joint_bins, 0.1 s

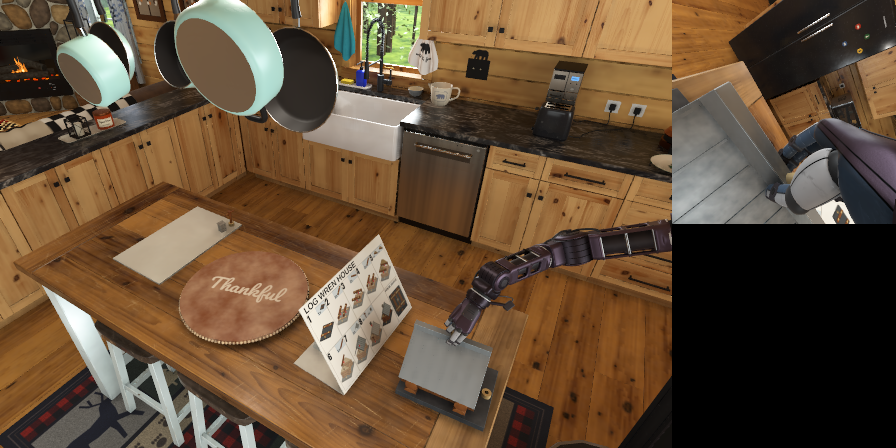R joints 59 26 -55 57 65 -47 -42, 670 -137 1121, 33 -18 -93, 58 81 5, 12, tips 12 26 104, 20 51 106, 6 52 105, -9 36 47, -18 35 43. Torso joints 913. Base. Camera 1045 600 2043, -7 -81 -58, -100 9 -1

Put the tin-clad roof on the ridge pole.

128 128 128 127 128 128 128 1 127 118 130 129 132 130 129 132 130 128 128 128 128 128 128 128 128 128 128
